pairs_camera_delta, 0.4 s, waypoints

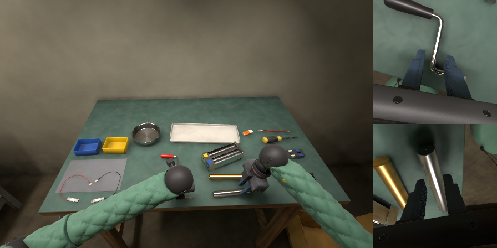R 226 256 772, -30 70 65, 10 70 -71, 25. L -33 270 775, -5 48 88, 99 -11 12, 28. Camera 757, 0 -74 -67

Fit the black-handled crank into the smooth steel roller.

R: position x=+8 y=-2 z=+0 rotation rx=+1.2 ry=-0.1 rz=+0.0 grip=+13 | L: position x=+0 y=+0 z=+0
